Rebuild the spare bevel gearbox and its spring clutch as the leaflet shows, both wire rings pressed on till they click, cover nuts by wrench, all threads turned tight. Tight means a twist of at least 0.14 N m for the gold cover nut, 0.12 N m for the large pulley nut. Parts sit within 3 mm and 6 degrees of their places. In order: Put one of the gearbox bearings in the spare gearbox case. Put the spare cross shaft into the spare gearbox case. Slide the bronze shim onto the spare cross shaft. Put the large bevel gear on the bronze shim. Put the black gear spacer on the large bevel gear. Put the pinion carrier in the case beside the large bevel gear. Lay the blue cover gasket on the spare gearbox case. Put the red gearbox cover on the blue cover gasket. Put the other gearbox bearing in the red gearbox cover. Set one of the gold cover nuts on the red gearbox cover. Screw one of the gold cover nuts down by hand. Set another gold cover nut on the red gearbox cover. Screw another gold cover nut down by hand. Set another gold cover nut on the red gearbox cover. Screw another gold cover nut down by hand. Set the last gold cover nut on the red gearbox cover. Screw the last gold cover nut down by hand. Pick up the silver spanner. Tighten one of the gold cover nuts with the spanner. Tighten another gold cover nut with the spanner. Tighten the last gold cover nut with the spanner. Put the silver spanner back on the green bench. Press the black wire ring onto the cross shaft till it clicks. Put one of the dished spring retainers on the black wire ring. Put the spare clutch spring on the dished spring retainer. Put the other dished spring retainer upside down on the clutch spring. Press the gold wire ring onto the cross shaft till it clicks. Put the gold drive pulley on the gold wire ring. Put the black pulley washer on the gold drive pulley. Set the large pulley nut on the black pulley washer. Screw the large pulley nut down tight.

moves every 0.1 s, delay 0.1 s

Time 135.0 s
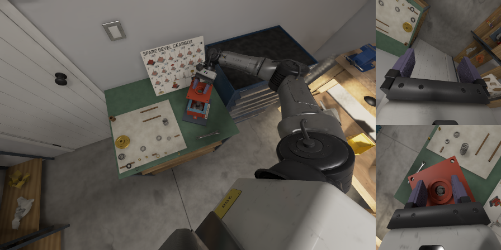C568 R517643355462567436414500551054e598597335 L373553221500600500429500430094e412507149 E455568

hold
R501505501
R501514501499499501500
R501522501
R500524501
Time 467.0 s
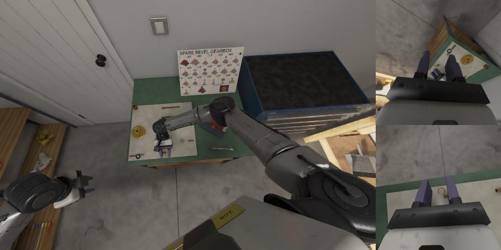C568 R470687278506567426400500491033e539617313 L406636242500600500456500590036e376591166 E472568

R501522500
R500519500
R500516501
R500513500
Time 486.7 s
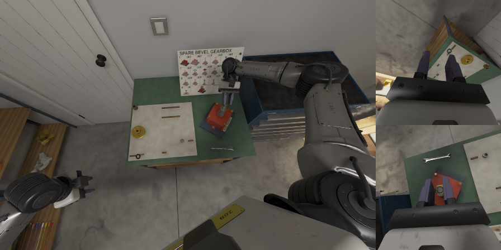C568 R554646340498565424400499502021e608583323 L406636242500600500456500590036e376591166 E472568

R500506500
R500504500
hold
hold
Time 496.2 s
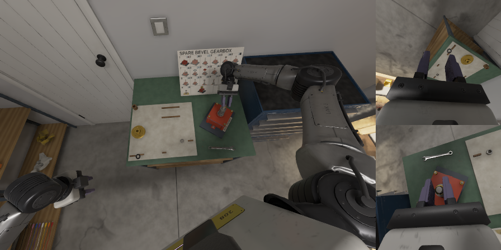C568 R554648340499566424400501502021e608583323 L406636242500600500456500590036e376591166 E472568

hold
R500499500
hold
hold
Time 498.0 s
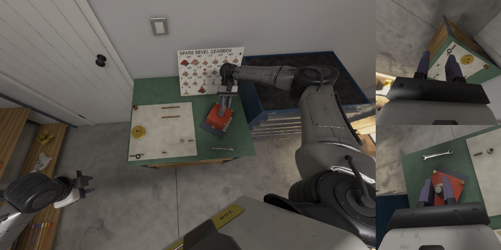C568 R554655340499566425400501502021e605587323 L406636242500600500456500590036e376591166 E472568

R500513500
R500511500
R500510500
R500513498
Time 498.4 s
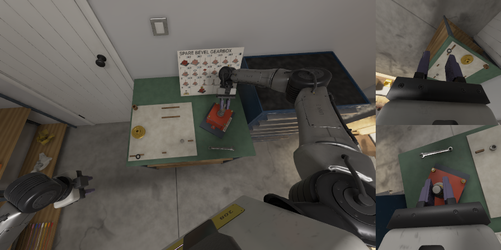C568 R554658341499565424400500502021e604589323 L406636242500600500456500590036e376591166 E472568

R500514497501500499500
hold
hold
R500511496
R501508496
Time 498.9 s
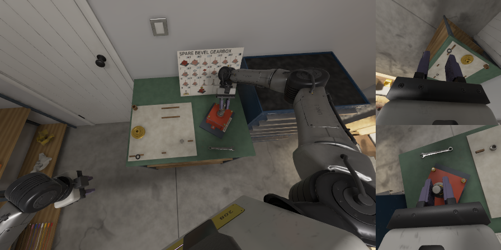C568 R554658341499565424400501502021e603589323 L406636242500600500456500590036e376591166 E472568

R500505496
R500502497
R501499497
R501496498
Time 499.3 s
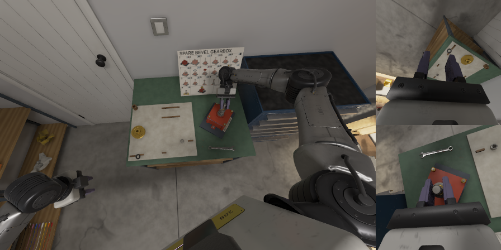C568 R554657340499566425400501502021e604588323 L406636242500600500456500590036e376591166 E472568

hold
hold
hold
hold
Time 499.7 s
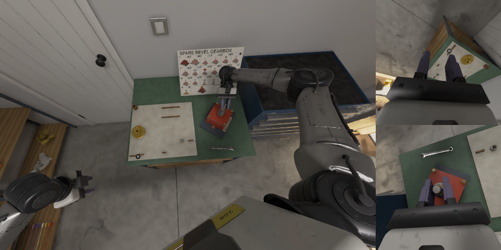C568 R554657340499566425400501502021e605588323 L406636242500600500456500590036e376591166 E472568

R500500500
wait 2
R500488500
R500475500e507486500
R500470501e508483500
R500475500
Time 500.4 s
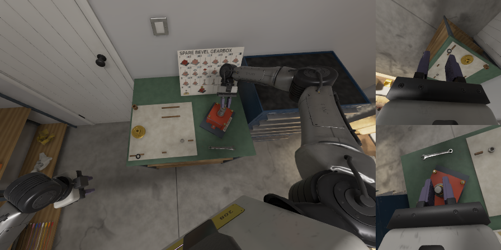C568 R554650340499566425400501502021e607583323 L406636242500600500456500590036e376591166 E472568

R500486499
R500494500
hold
hold
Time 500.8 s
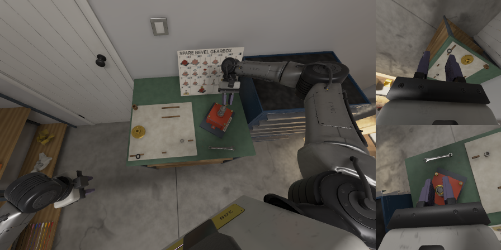C568 R554645340499566425400501502021e609582323 L406636242500600500456500590036e376591166 E472568

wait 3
R500503500
R500505500500500499500
R500507500
R500507500
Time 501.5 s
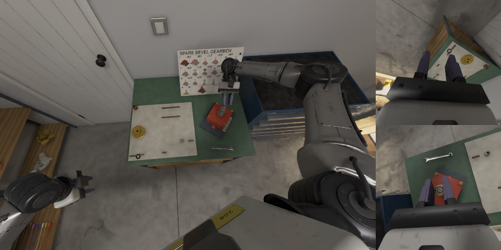C568 R554646340500566425400502502021e608583323 L406636242500600500456500590036e376591166 E472568

hold
hold
R500500500
hold
R500501500
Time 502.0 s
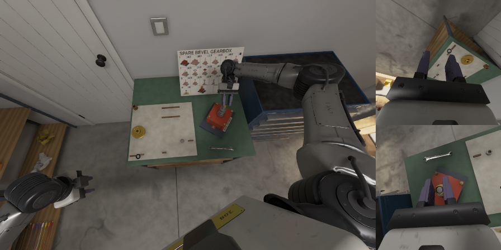C568 R554648340500566425400502502021e608583323 L406636242500600500456500590036e376591166 E472568

R500507500
R500513500
R500517499
R500517500
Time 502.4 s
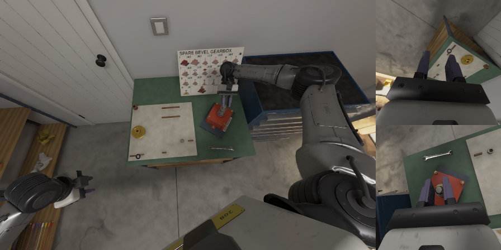C568 R554652340500566425400502502021e606586323 L406636242500600500456500590036e376591166 E472568

R500516500
R500515500500500500510
R500509500
hold
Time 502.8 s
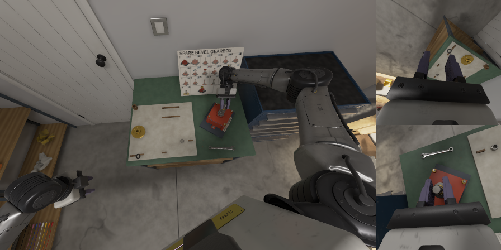C568 R554658340500566425400502502021e604588323 L406636242500600500456500590036e376591166 E472568

hold
hold
hold
R500501499501500500500
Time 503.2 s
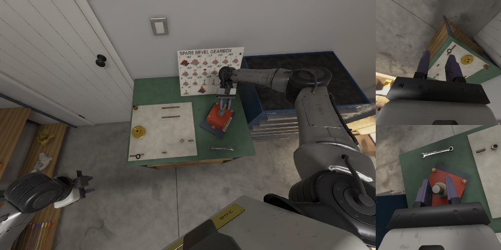C568 R554658340500566425400502502031e604588323 L406636242500600500456500590036e376591166 E472568

R500502500507500500500
R500502501514500500500
R501502501521500500500
R501502502527499500500
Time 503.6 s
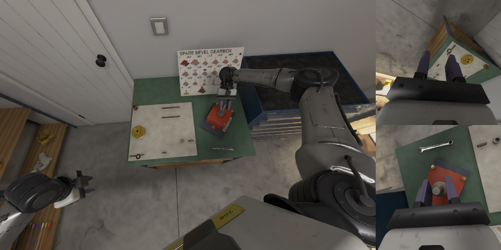C568 R554658340500578438400501502031e610585321 L406636242500600500456500590036e376591166 E472568

R500502503529499500500
R500501503529499500500e522485490
R500500504529500500500
R500499504527500500500
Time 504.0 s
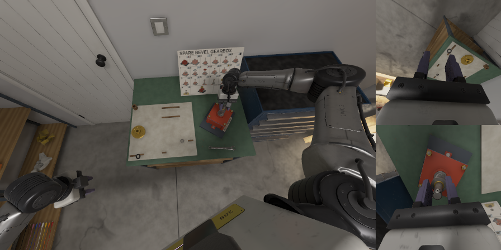C568 R554659342501597476400501501031e619580317 L406636242500600500456500590036e376591166 E472568

R500499502522499501500
R499499502516499501500
R500499501508500500500
R500500501503500500500
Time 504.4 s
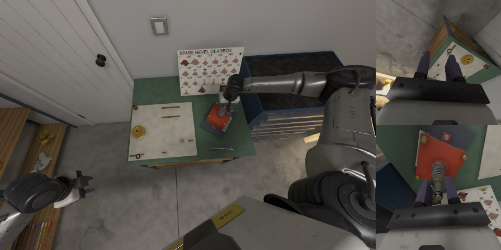C568 R554658343500600500400500501031e623578315 L406636242500600500456500590036e376591166 E472568

R500500500
hold
hold
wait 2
R500502500500500500486
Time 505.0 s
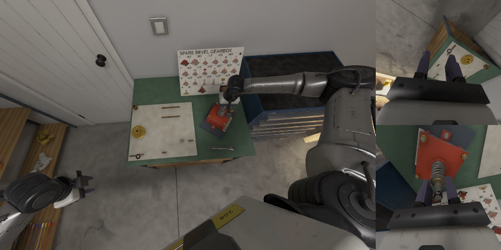C568 R554658343500600500400500501031e623578315 L406636242500600500456500590036e376591166 E472568

R500503499
hold
R501501500
R501504500
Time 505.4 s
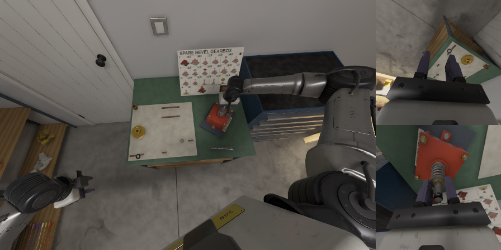C568 R554659342500600500400500501020e623579315 L406636242500600500456500590036e376591166 E472568

R500507500
R500508500
R500510500
R501513498
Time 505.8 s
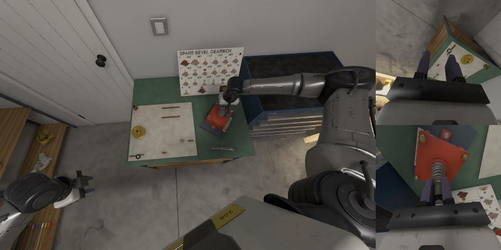C568 R554661343500600500400500501017e623579315 L406636242500600500456500590036e376591166 E472568

R501515498
hold
hold
hold
hold
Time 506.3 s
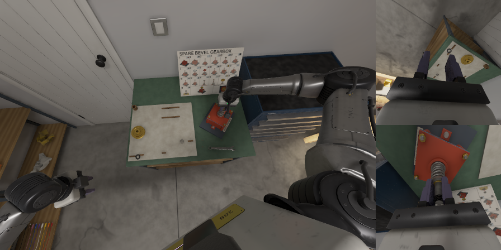C568 R554661343500600500400500501017e622580315 L406636242500600500456500590036e376591166 E472568

hold
R501511497
R501507497
R501503497
R501500498500500500512
R500499499
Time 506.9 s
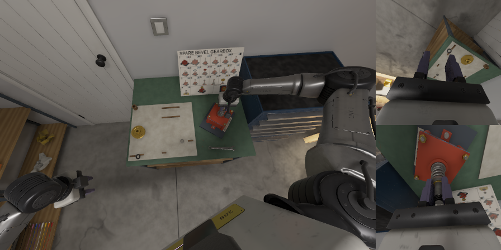C568 R554660342500600500400500501017e623579314 L406636242500600500456500590036e376591166 E472568

R500499500500500500500
hold
hold
hold
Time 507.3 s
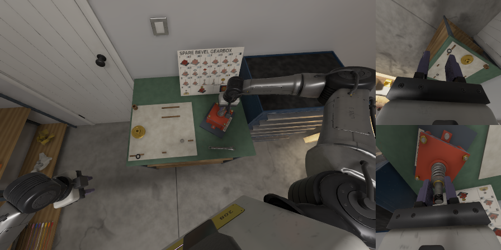C568 R554660342500600500400500501029e623579315 L406635242500600500456500590036e376591166 E472568

R500501500
R500503500
R500504500
hold
hold
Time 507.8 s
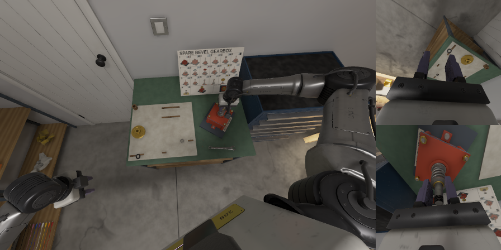C568 R554661342500600500400500501029e623580315 L406636242500600500456500590036e376591166 E472568

hold
R500500500500500500486
hold
hold
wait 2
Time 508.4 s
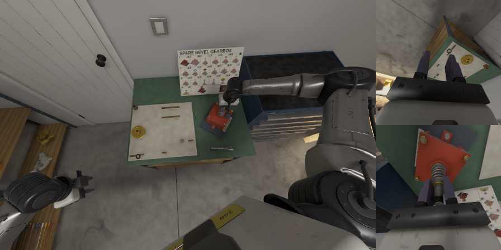C568 R554661342500600500400500501022e623580315 L406636242500600500456500590036e376591166 E472568

hold
hold
R500501500500500500491
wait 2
R500498500
R500496500
hold
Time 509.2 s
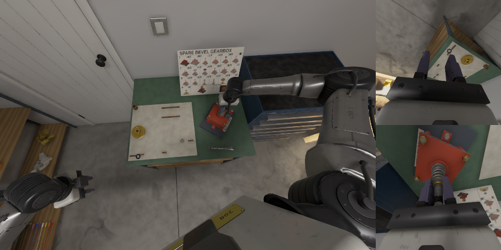C568 R554661342500600500400500501021e623580315 L406636242500600500456500590036e376591166 E472568

hold
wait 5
R500500500
R500502500
R500502500
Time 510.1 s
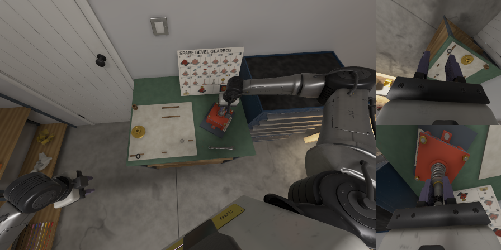C568 R554661342500600500400500501021e623580315 L406636242500600500456500590036e376591166 E472568

hold
hold
R500501500500500500511
hold
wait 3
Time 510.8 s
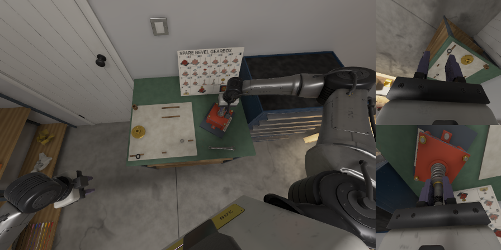C568 R554661342500600500400500500024e623580315 L406636242500600500456500590036e376591166 E472568

hold
hold
hold
R501487500
R500472500
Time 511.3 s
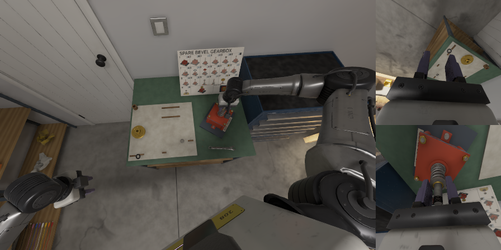C568 R554661342500600500400500501032e623579314 L406636242500600500456500590036e376591166 E472568

R499459501
R495459499499502500500e504483499
R479470495496507501500
R460484492492512502513
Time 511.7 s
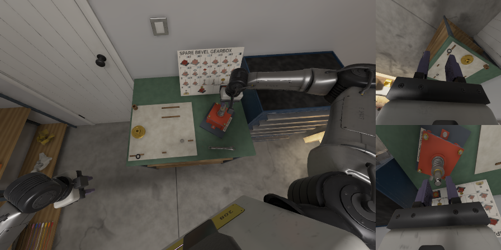C568 R553645342500600499400500503032e624574315 L406636242500600500456500590036e376591166 E472568

R447497489490516502500
R443504489490518502500
R443508488490518503500
R443509488490518504500
